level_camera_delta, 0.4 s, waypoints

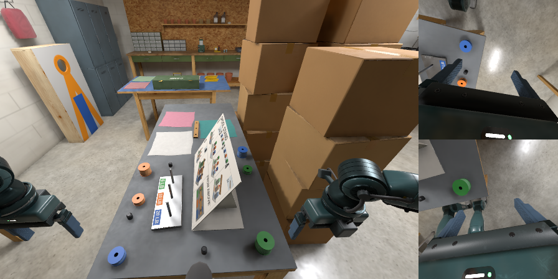R 277 438 198, 0 100 1, 100 0 5, 110. L -388 417 187, 0 100 0, -100 0 -5, 110. Base. Head -3 35. Camera 1411, 0 58 81, 100 0 0

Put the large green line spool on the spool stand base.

R500500500501500500500 L500500501 B515511500
